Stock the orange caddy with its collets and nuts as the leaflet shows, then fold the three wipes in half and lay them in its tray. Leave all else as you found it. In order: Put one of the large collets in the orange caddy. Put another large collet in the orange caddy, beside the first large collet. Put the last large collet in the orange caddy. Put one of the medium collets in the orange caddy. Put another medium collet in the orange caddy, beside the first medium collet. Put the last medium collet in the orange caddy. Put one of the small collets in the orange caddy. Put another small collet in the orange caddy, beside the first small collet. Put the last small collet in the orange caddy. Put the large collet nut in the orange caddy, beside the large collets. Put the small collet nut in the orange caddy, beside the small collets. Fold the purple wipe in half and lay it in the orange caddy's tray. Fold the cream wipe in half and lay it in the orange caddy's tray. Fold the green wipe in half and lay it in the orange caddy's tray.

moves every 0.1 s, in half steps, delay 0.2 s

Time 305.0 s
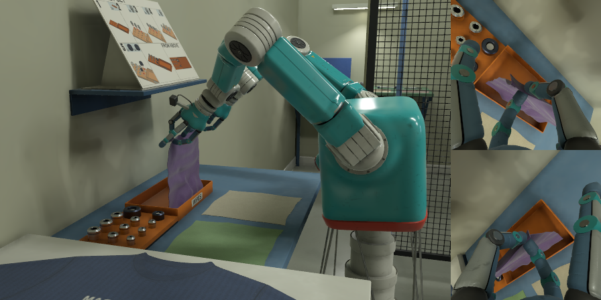C512 R480562624433571521568570478000t500493620i585500617m500505619r425500622e561504667 L463562575433571521432430522000t500507621i575500622m500494620r425500622e516493501

R486514504 L486514504e493508512
R486514504 L486516504e492508514
R486514504 L484514505
R486514504501500502500 L486514504
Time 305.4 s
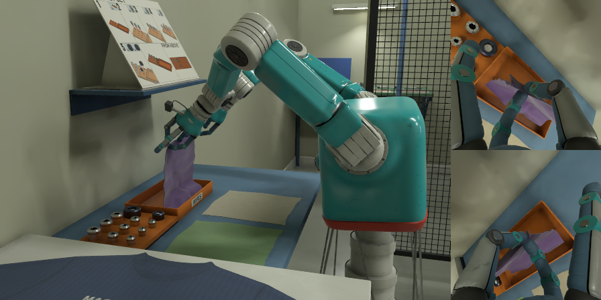C512 R477566626433571521568570478000t500493620i585500617m500505619r425500622e559507666 L460566576433571521432430522000t500507621i575500622m500494620r425500622e514495503

R484514505 L486514504
R484514505 L484514505
R486514504 L484514505
R486514504 L486514504
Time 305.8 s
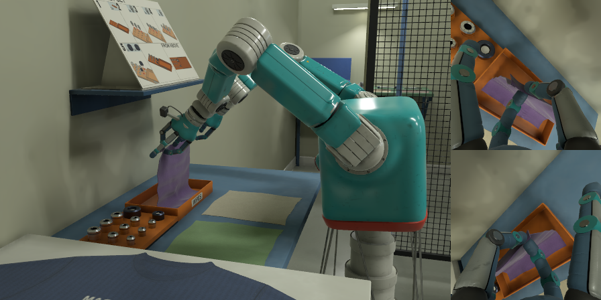C512 R474569627433571521567571478000t500493620i585500617m500504619r425500622e557509666 L456570577433571521432430522000t500507621i575500622m500494620r425500622e512497505

R484514505 L486514504
R484514505e491508494 L486514504
R486514504 L486514504
R486514504 L486514504
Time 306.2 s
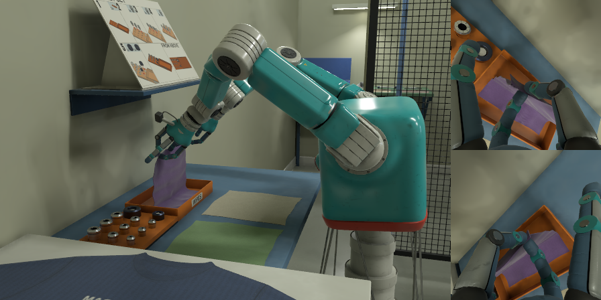C512 R470573628433571521567571478000t500493620i585500617m500504619r425500622e555512666 L453573578433571521432430522000t500507621i575500622m500494620r425500622e510500507

R487516506 L484514505
R484514505 L484514505
R485512502 L486514504
R486514504 L486514504
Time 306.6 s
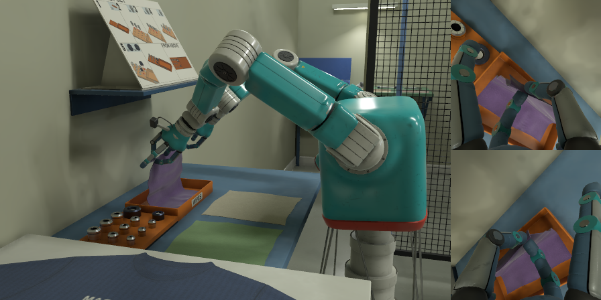C512 R466577629433571521567571478000t500493620i585500617m500504619r425500622e552515664 L449577579433571521432430522000t500507621i575500622m500494620r425500622e507503509

R485514507 L484514505
R484514505 L484514505e494512513
R485514502 L486512504
R486514504 L486514504
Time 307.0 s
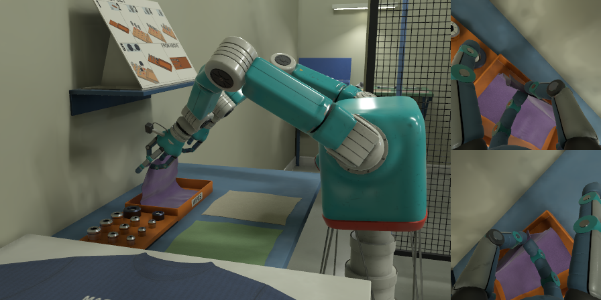C512 R462581630433571521567571478000t500493620i585500617m500504619r425500622e550519663 L445582581433571521432430522000t500507621i575500622m500494620r425500622e505507512

R486514504 L486516504
R486514504 L486514504
R486514504 L484512505
R486512504 L486514504
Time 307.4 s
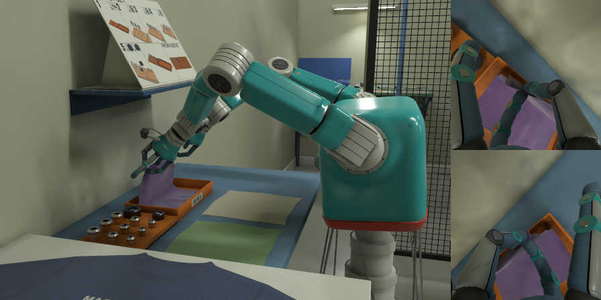C512 R459585631433571521567571478000t500493620i585500617m500504619r425500622e548522663 L442585582433571521432430522000t500507621i575500622m500494620r425500622e504510514

R486512504 L486512504
R489512505 L488510503
R490508504 L490508504
R492506503 L492506503
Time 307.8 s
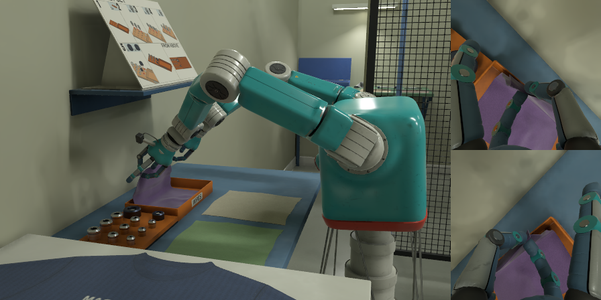C512 R455588632433571521567571478000t500493620i585500617m500504619r425500622e547525662 L438589583433571521432430522000t500507621i575500622m500494620r425500622e502513516

R494504502 L494504502
R497502499 L498502501
R500500500 L500500500
hold
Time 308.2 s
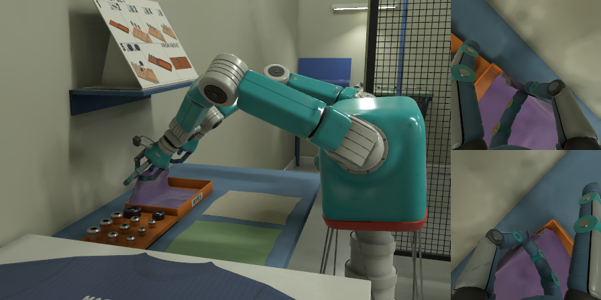C512 R453590633433571521567571478000t500493620i585500617m500504619r425500622e545528661 L436591583433571521432430522000t500507621i575500622m500494620r425500622e501516517

hold
hold
hold
hold
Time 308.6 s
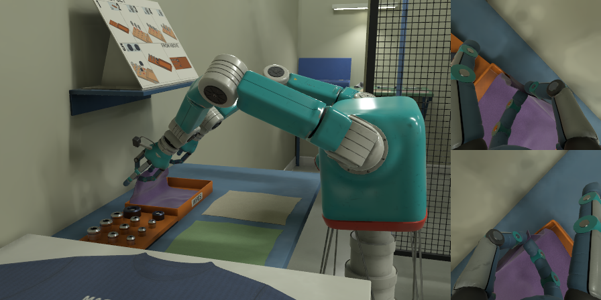C512 R453591633433571521567571478000t500493620i585500617m500504619r425500622e545528661 L436591583433571521433430522000t500507621i575500622m500494620r425500622e501516517

hold
L500496500502500499500
hold
hold
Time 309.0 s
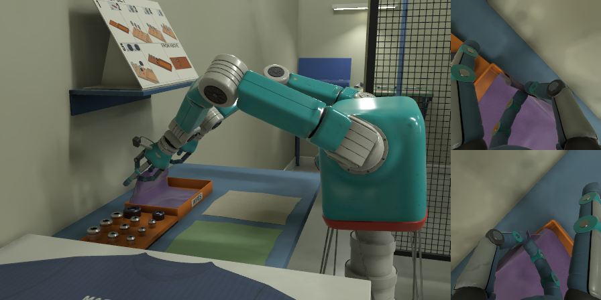C512 R453591633433571521567571478000t500493620i585500617m500504619r425500622e545528661 L436591584433571521432430522000t500507621i575500622m500494620r425500622e501516517

hold
hold
hold
hold
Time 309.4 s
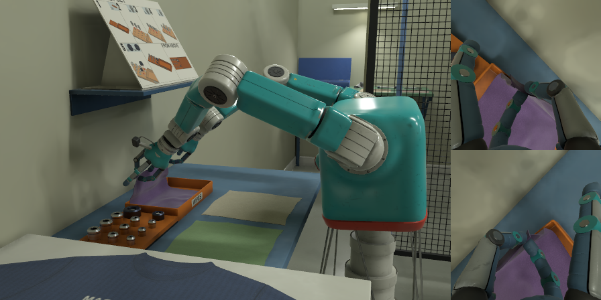C512 R453591633433571521567571478000t500493620i585500617m500504619r425500622e545528661 L436591584433571522432430522000t500507621i575500622m500494620r425500622e501516517

hold
hold
hold
hold
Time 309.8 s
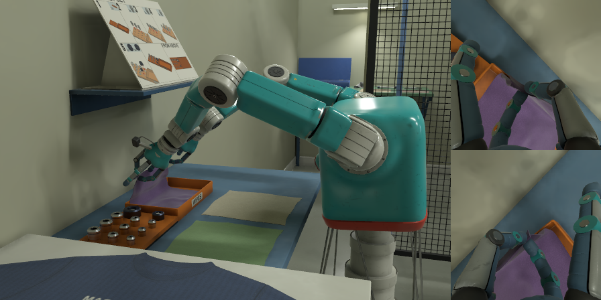C512 R453591633433571521567571478000t500493620i585500617m500504619r425500622e545528661 L436591584433571522432430522000t500507621i575500622m500494620r425500622e501516517

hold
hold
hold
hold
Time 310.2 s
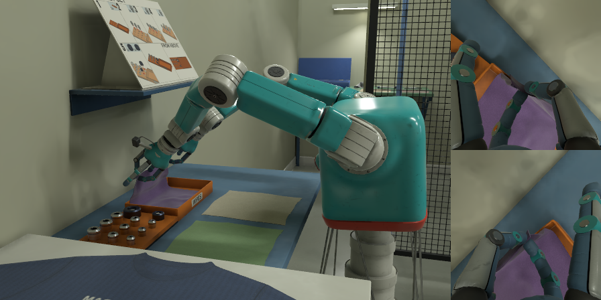C512 R453591633433571521567571478000t500493620i585500617m500504619r425500622e545528661 L436591584433571522432430522000t500507621i575500622m500494620r425500622e501516517

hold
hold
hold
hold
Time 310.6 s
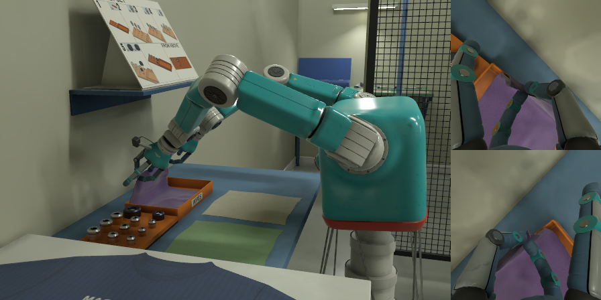C512 R453591633433571521567571478000t500493620i585500617m500504619r425500622e545528661 L436591584433571522432430522000t500507621i575500622m500494620r425500622e501516517

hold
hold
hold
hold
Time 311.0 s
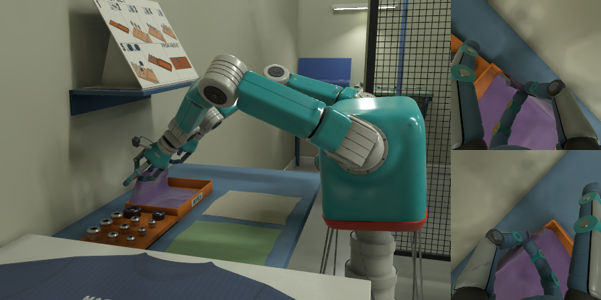C512 R453591633433571521567571478000t500493620i585500617m500504619r425500622e545528661 L436591584433571522432430522000t500507621i575500622m500494620r425500622e501516517

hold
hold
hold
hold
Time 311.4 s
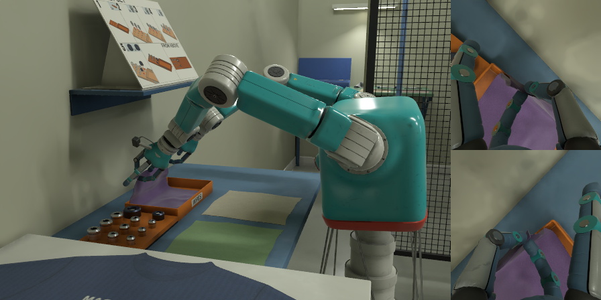C512 R453591633433571521567571478000t500493620i585500617m500504619r425500622e545528661 L436591584433571522432430522000t500507621i575500622m500494620r425500622e501516517

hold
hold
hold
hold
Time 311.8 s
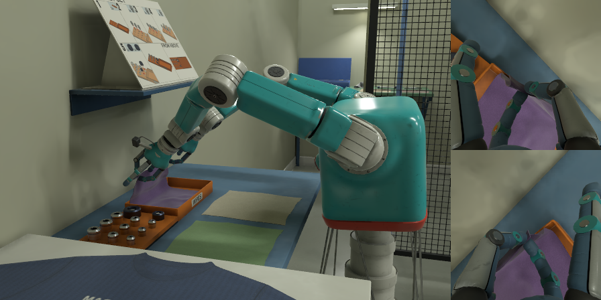C512 R453591633433571521567571478000t500493620i585500617m500504619r425500622e545528661 L436591584433571522432430522000t500507621i575500622m500494620r425500622e501516517

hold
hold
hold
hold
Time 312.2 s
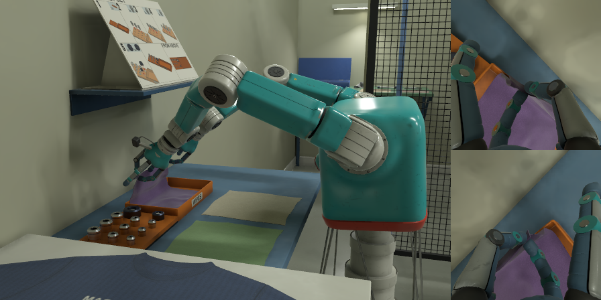C512 R453591633433571521567571478000t500493620i585500617m500504619r425500622e545528661 L436591584433571522432430522000t500507621i575500622m500494620r425500622e501516517

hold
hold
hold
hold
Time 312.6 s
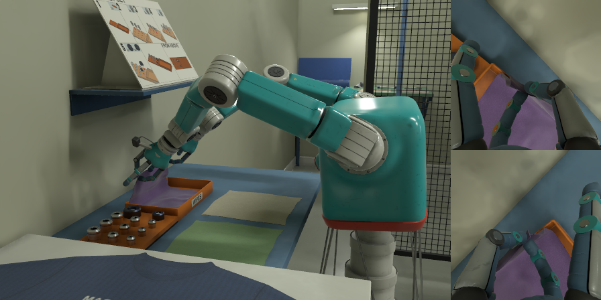C512 R453591633433571521567571478000t500493620i585500617m500504619r425500622e545528661 L436591584433571522432430522000t500507621i575500622m500494620r425500622e501516517

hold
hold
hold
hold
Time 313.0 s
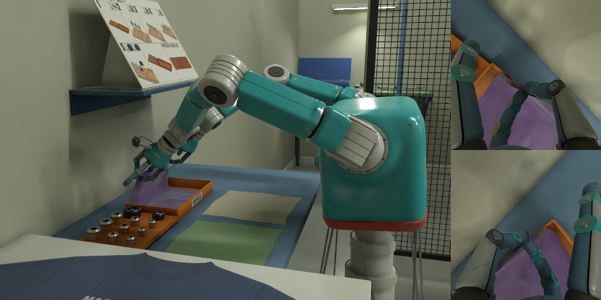C512 R453591633433571521567571478000t500493620i585500617m500504619r425500622e545528661 L436591584433571522432430522000t500507621i575500622m500494620r425500622e501516517

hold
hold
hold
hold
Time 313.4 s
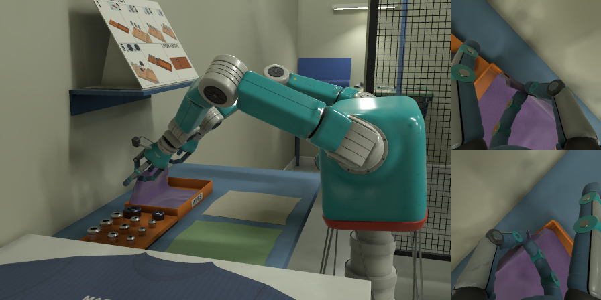C512 R453591633433571521567571478000t500493620i585500617m500504619r425500622e545528661 L436591584433571522432430522000t500507621i575500622m500494620r425500622e501516517

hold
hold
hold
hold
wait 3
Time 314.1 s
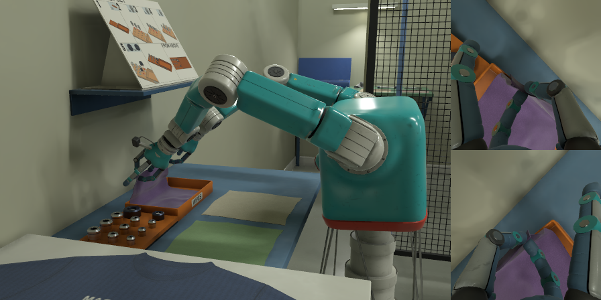C512 R453591633433571521567571478000t500493620i585500617m500504619r425500622e545528661 L436591584433571522432430522000t500507621i575500622m500494620r425500622e501516517

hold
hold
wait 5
L504498500
R503498498
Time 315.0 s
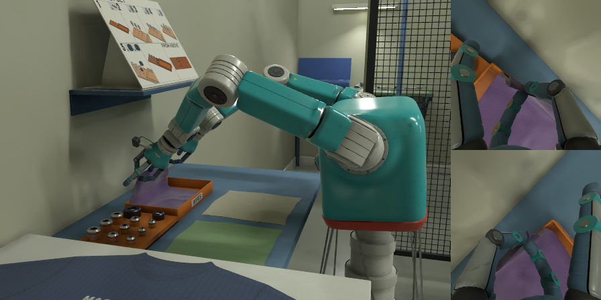C512 R453591633433571521567571478000t500493620i585500617m500504619r425500622e545528661 L436591584433571522432430522000t500507621i575500622m500494620r425500622e501516517

R506500498 L506500498
R508502497 L508502497
R508504497499500498500 L510504496499500498500
R510504496500500496500 L510504496
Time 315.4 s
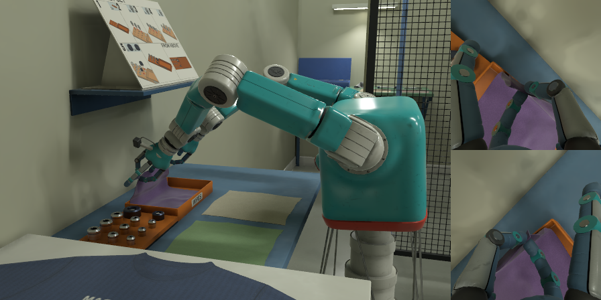C512 R454591633432571521567571478000t500493620i585500617m500504619r425500622e545528661 L437591583433571522432430522000t500507621i575500622m500494620r425500622e501516517

R511504498 L510504496498502497500
R510504496498502497500 L510504496498502497500
R508504497498502497500 L510504496498500497500
R510504496498500497500 L508504497498500497500e503496505
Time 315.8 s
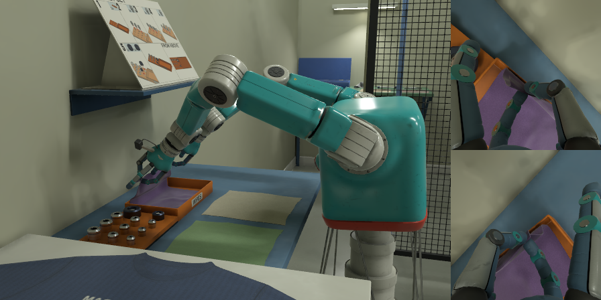C512 R456593632435573521569568477000t500493620i585500617m500504619r425500622e545528661 L439593583435573521431432523000t500507621i575500622m500494620r425500622e501516516

R511504498497500495500 L509504499497502495500
R511504498497502495500 L511504498497502495500
R508504497498502494500 L510504496498502494500
R508504495498502494500 L508504495498502494500
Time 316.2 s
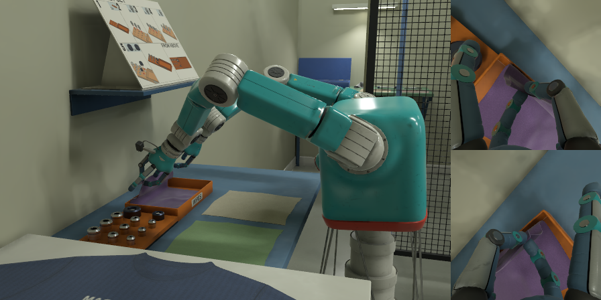C512 R458594632437575520571566475000t500493620i585500617m500504619r425500622e545528662 L440595582437575520429434525000t500507621i575500622m500494620r425500622e501516517

R510504496496502493500e500496496 L508504497497502495500
R511504498496502493500e502496499 L509504499496502493500
R508504497497502492500 L511504498497502492500
R508506497497502492500 L510504496497502492500
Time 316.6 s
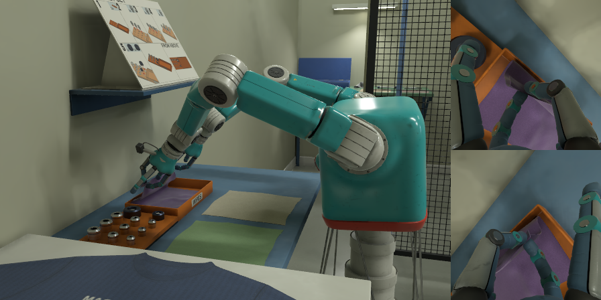C512 R460596631441579519574561473000t500493620i585500617m500504619r425500622e545528661 L442597582442579519426439528000t500507621i575500622m500494620r425500622e501516516

R510504496496502493500 L508504497496502493500
R510504496496502493500 L508504497496502493500
R508504497497502492500 L510506496496502493500
R508506497497502492500 L508506495497502492500
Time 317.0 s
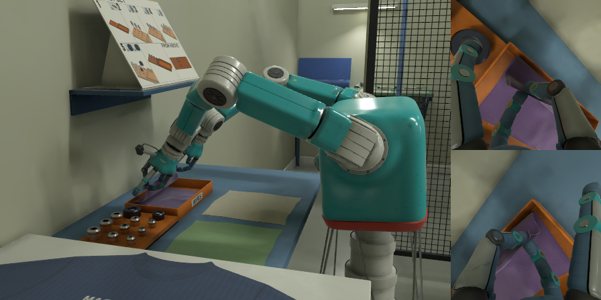C512 R461598630446583517577556470000t500493620i585500617m500504619r425500622e545529661 L444598581446583518423444530000t500507621i575500622m500494620r425500622e500517516

R509506499497502492500 L508504497497502492500
R511504498497502492500 L508504497496502493500
R510504496496502493500 L510504496495502492500
R510504496495502492500 L511504498496502490500
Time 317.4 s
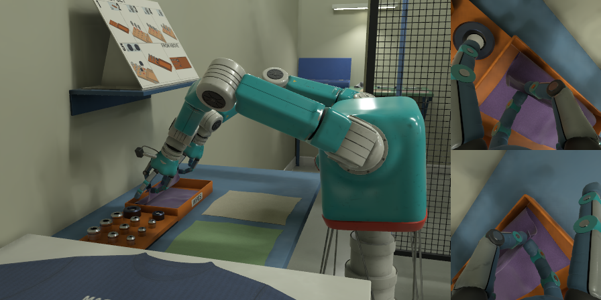C512 R463600630451586517579552468000t500493620i585500617m500504619r425500622e545530661 L445600580451586517421448533000t500507621i575500622m500494620r425500622e500518515

R508504497496502490500 L508504497497502492500
R508504497497502492500 L508504497496502493500
R510504496496502493500 L510504496496502493500
R511504498496502493500 L511504498497502492500
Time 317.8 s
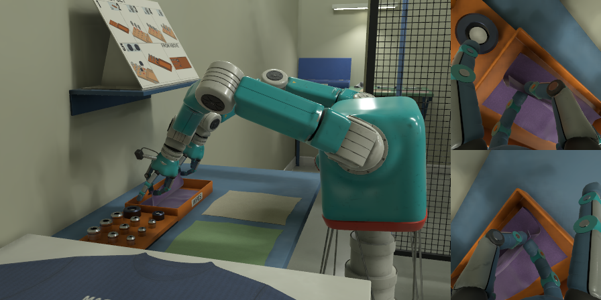C512 R464601629457589515582545465000t500493620i585500617m500504619r425500622e544531661 L447602580457589515418454535000t500507621i575500622m500494620r425500622e499520515

R509504499497502492500 L510504496497502492500
R510504496497502492500 L510504496496502493500
R510504496496502493500 L508502497496502493500
R510504496496502493500 L509502499497504492500
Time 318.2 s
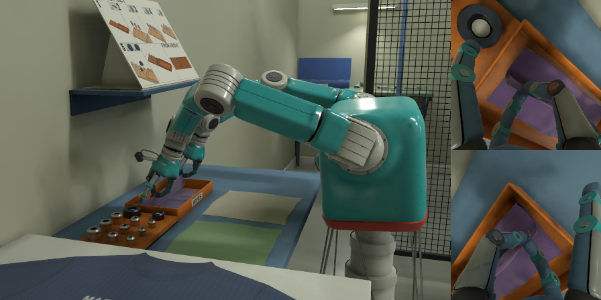C512 R466603629462592513584540463000t500493620i585500617m500504618r425500622e544533661 L449603579462592513416460538000t500507621i575500622m500494620r425500622e498521515

R511504498496502493500 L511504498497504492500
R510504496498500494500 L510504496497502495500
R509504499498500494500 L511504498497502495500
R510504496497502495500 L511504498497502495500
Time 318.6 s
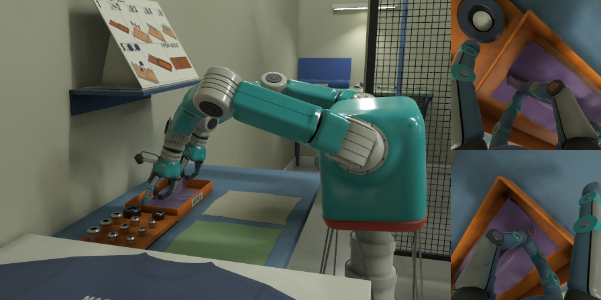C512 R468605628467594510585534460000t500493620i585500617m500504618r425500622e544534661 L451605579468594511415466541000t500507621i575500622m500494621r425500622e498523515

R510504496497502495500 L510504496497500495500
R510504496497502495500 L510504496498500494500
R508504497 L510504496498502494500
R508504497500500496500 L507504496498502497500
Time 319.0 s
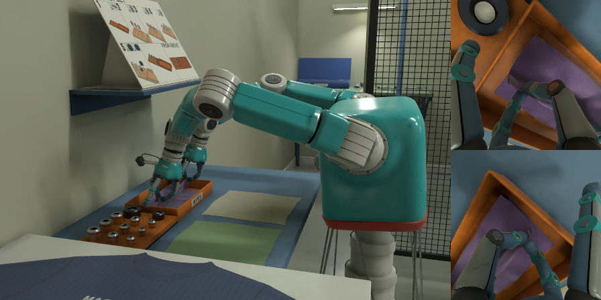C512 R470606628471595509586530459000t500493620i585500617m500504618r425500622e544535661 L453606578471595509414470542000t500507621i575500622m500494621r425500622e497524515

R509504499498500494500 L508504497498500497500
R510506496 L508506497
R508506497499502498500 L508506497499502498500
R508506497 L508506497499502498500
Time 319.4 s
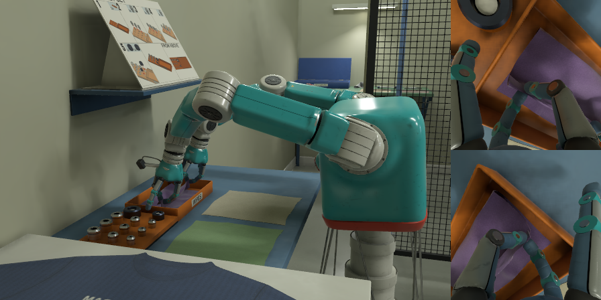C512 R471608627475596508587526458000t500493620i585500617m500504618r425500622e543536661 L454608578475596508414474543000t500507621i575500622m500494621r425500622e497525515

R506504498 L508504497
R504502500 L506502498
R504500500 L503500498
hold
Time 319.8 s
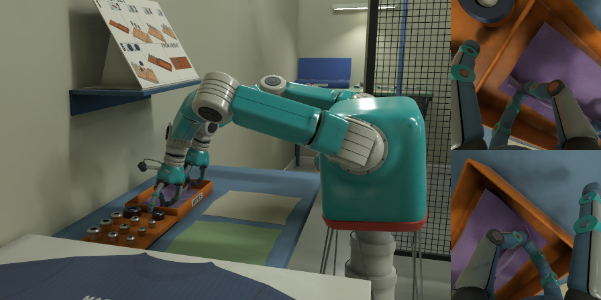C512 R473610627475597508587526458000t500493620i585500617m500504618r425500622e543537661 L456610577476597508414475544000t500507621i575500622m500494621r425500622e497525515

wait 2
Rt500506497i501500499m500492496r497500499 Lt500493496i503500499m500511493r497500499
Rt500498500i505500496m500502501r490500495 Lt500501499i509500496m500501498r490500495
Rt500491502i509500493m500511504r485500491 Lt500509502i514500492m500491502r483500489
Rt500489502i510500492m500514504r488500493 Lt500512503i515500490m500488503r485500490
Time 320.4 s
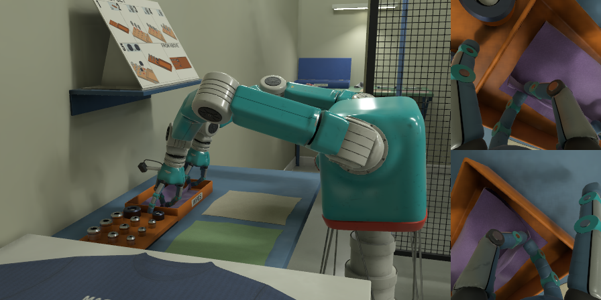C512 R473610627475597508587526458000t500492621i586500617m500505619r421500621e543537662 L456610577476597508414475544000t500507621i578500620m500493620r421500620e497526515

Rm500513503r489500492 Li513500491m500488503r489500492
Rm500507502r492500493 Lt500505501i509500493m500493502
Rr496500496 Lr496500497
Rr498500498 Lm500499500
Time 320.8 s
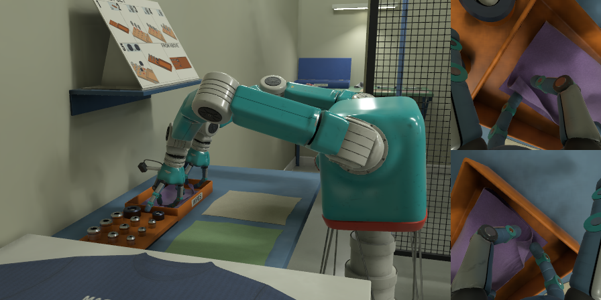C512 R473610627475597508587526458023t500481623i595500609m500518623r407500612e543537662 L456610577476597508414475544023t500518623i595500609m500482623r406500610e497526515

hold
R503496498r496500496 L504496500i502500498
Li502500498e502496506
R506496498 L503496498i502500498
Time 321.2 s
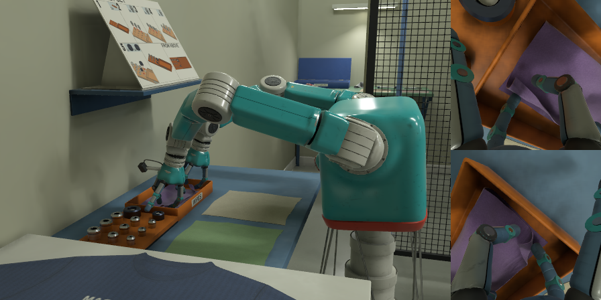C512 R473610626475597508587526458024t500481623i596500609m500519623r408500613e543537662 L456610577476597508414475544024t500519623i593500611m500481623r403500608e497525515

R506496498 L506496498i502500498
R506494498 L506494498i502500498
L506494498i502500498
R504494500 L503494498i502500498
